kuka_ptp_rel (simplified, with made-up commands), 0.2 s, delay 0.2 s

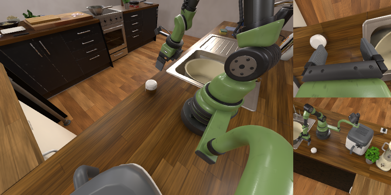R joints 18 28 134 10 1 152, 269 -84 138, 28 -9 -96, -3 -100 8, 94. Camera 50 322 402, 41 -49 -77, -76 -65 0

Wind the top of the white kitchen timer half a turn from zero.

PTP_REL {A1 -0.06, A2 0.13, A3 -0.10, A4 -0.03, A5 0.20, A6 0.15}
